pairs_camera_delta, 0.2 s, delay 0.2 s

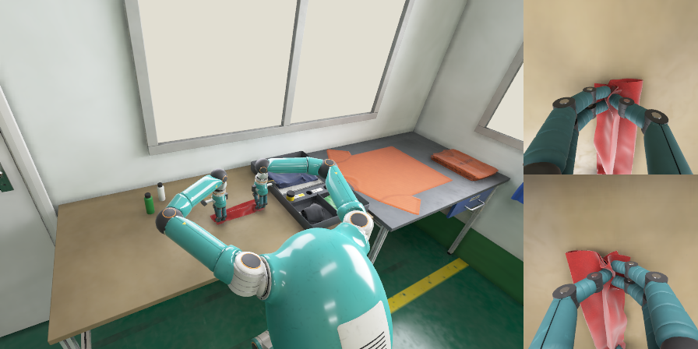R -16 155 1405, -9 82 56, 49 52 -69, 0, tips 0 -7 143, 12 8 145, -12 7 144. L -203 202 1309, -9 82 56, -49 -52 69, 0, tips 0 6 143, 12 -8 145, -12 -9 145. Base. Camera 1727, 8 -83 -55

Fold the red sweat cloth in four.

R: position x=+3 y=+2 z=-5 grip=+26 thumb thumb_x=+0 thumb_y=-16 thumb_z=+2 index index_x=+0 index_y=+13 index_z=+1 middle middle_x=+0 middle_y=+14 middle_z=+2 | L: position x=+4 y=+2 z=-4 rotation rx=+0.0 ry=+0.0 rz=+0.0 grip=+26 thumb thumb_x=+0 thumb_y=+17 thumb_z=+2 index index_x=+0 index_y=-12 index_z=+2 middle middle_x=+0 middle_y=-11 middle_z=+1 | base forward=+0 left=+0 turn_left=+0.0
